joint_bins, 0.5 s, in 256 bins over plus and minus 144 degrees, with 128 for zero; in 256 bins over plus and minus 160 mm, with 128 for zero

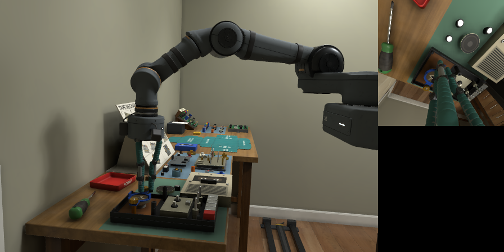R joints 48 -64 72 56 -16 61 14, 641 18 63, 1 0 -100, -25 -97 -1, 20. Torso joints 838. Base. Camera 399 845 350, 14 -98 -13, -99 -15 3

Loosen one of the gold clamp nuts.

127 129 129 129 128 126 72 20 136 128 128 128
